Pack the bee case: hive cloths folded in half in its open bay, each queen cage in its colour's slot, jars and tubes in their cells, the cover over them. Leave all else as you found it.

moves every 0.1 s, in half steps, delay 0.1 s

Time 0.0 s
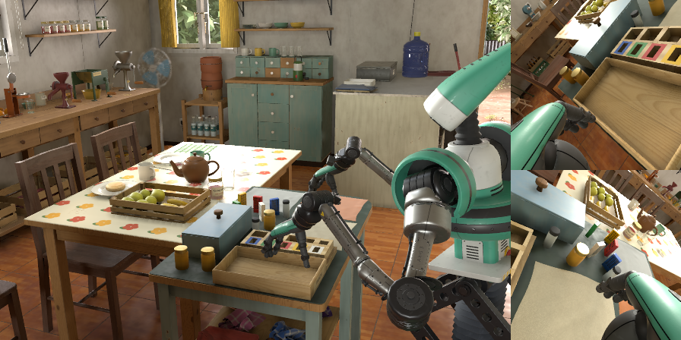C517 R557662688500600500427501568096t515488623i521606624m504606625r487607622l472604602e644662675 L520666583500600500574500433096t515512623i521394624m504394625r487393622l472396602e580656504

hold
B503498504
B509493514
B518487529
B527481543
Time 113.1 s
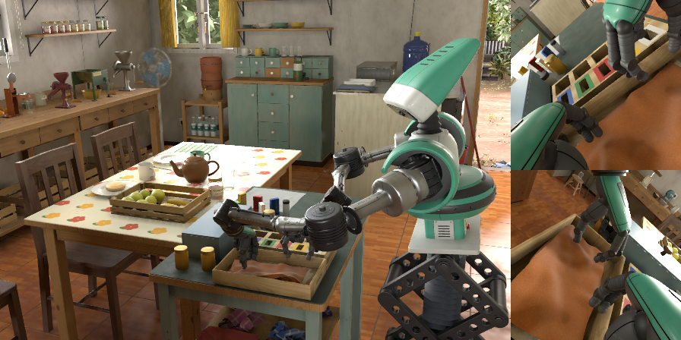C517 R530685624495600502405495530046t515516624i524578625m506578625r490540566l478539560e580633699 L490687621500600500465500406045t515482625i523422626m506422625r490460566l478461559e541628547

hold
L500502500
L502512499i500500499
L503522501
L503524501
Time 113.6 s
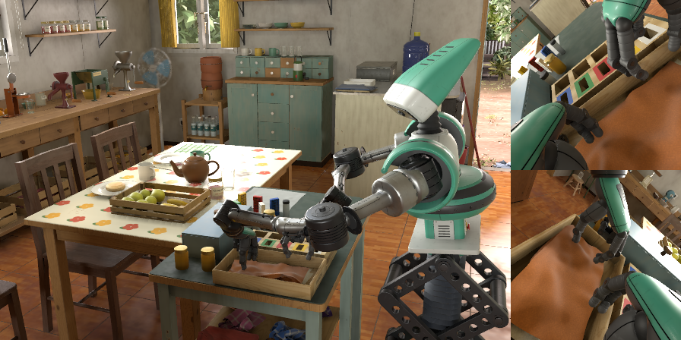C517 R530685624495600502405495530046t515516624i524578625m506578625r490540566l478539560e580633699 L490689621500600500465500406047t515484624i523423626m506422625r490460566l478461560e541629547

L501518502
hold
hold
hold
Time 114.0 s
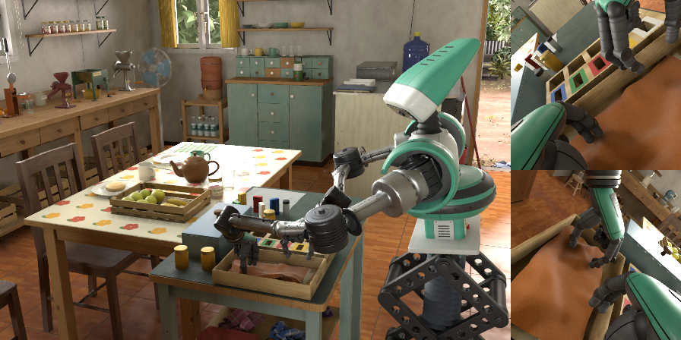C517 R530685624495600502405495530046t515516624i524578625m506578625r490540566l478539560e580633699 L490692622500600500465500406047t515484624i523422625m506422625r490460566l478461560e541630548

Lt500495500i500504500m500505500
hold
Lt500495500i500504500m500505500
Lt500496500i500504500m500505500
Lt500496500i500504500m500505500
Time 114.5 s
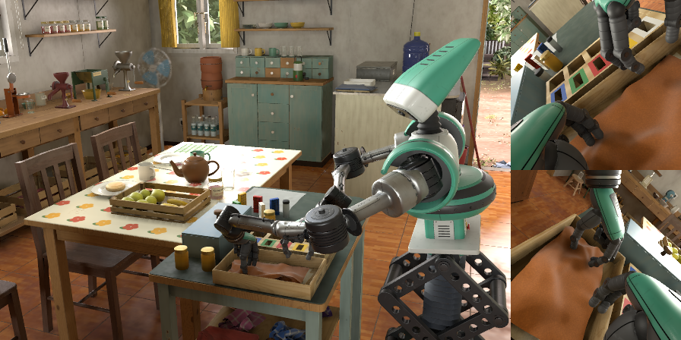C517 R530685624495600502405495530046t515516624i524578625m506578625r490540566l478539560e580633699 L490692621500600500465500406038t515480624i523427625m506428625r490460566l478461560e541630548

Lt500496500i500504500m500505500
Lt500495500i500504500m500505500
Lt500495500i500504500m500505500
Lt500495500i500504500m500505500
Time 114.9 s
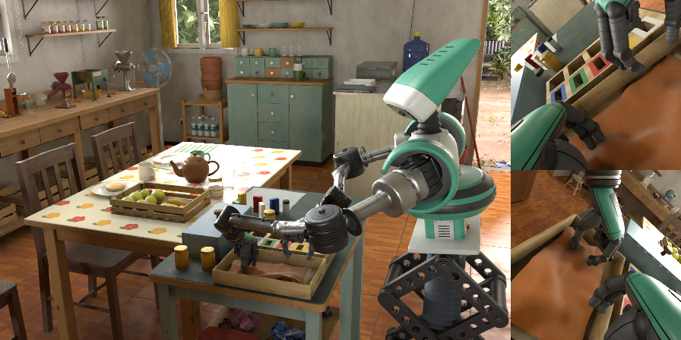C517 R530685624495600502405495530046t515516624i524578625m506578625r490540566l478539560e580633699 L490692621500600500465500406027t515475625i523432625m506434625r490460566l478461560e541630548

Lt500495500i500504500m500505500
Lt499495500i500504501m500506500
Lt499495500i500504501m500506500
Lt500494500i500505500m500506500
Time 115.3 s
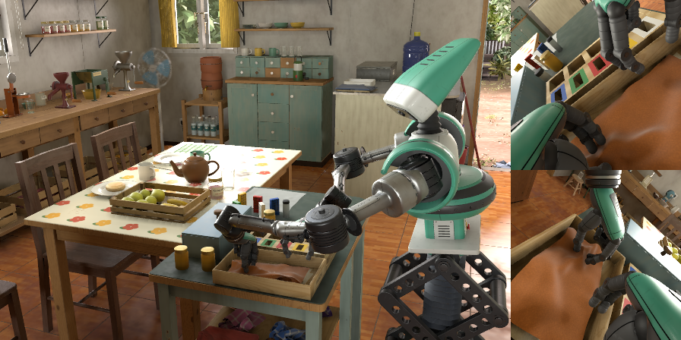C517 R530685624495600502405495530046t515516624i524578625m506578625r490540566l478539560e580633699 L490692621500600500465500406017t515470625i524436626m506440626r490460566l478461560e541630548

Lt500494499i500507499m500506499
Lt500493499i500507499m500507499
Lt500494499i500506500m500507499
Li500505500m500506499
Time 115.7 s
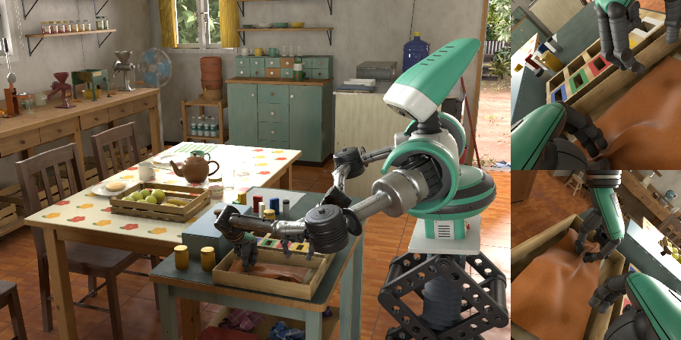C517 R530685624495600502405495530046t515516624i524578625m506578625r490540566l478539560e580633699 L490692622500600500465500406005t515464624i524444625m507446626r490460566l478461560e541630548

Lt500495500i500505500m500507499
Li500506500
Lt500494500i500506499
Lt500495499i499503499
